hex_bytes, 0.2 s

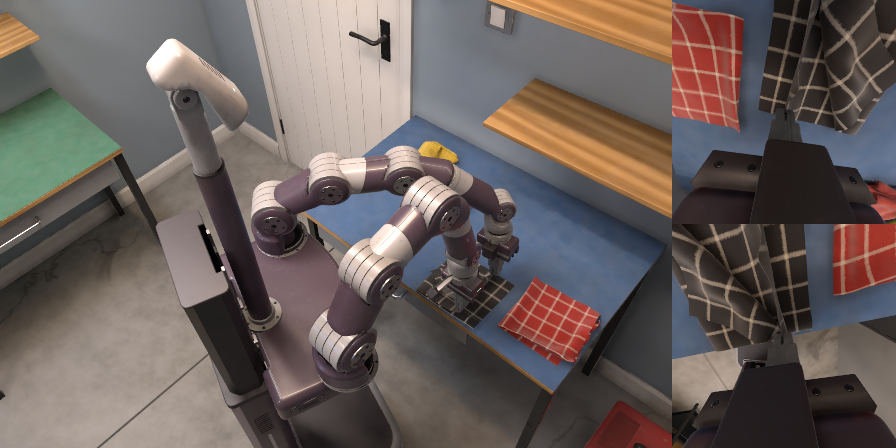R 208 1243 769, 7 100 1, 69 -3 -72, 2. L 311 1245 869, 6 99 -12, -73 12 67, 2. Base. Camera 2066, -7 76 65, 100 9 0

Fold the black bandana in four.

7E48748E1800800800FFF7FD7B88FB806801810F78800800800
